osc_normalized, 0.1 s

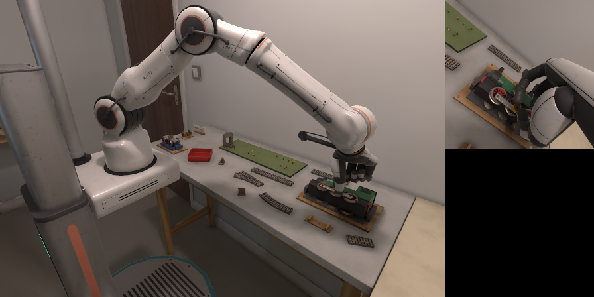R 475 -550 937, 2 0 -100, 100 5 2, 0, tips 15 54 155, 35 78 158, 9 63 99, -14 59 89, -31 57 80. Camera -232 -722 1376, 65 63 -42, 69 -72 -2

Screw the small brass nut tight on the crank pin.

[0.000, 0.000, 0.000, 0.000, 0.000, 0.000, 1.00, 0.008, 0.000, -0.001, -0.007, 0.006, -0.003, 0.000, 0.000, 0.000, 0.000, 0.000, 0.000, 0.000, 0.000, 0.000]
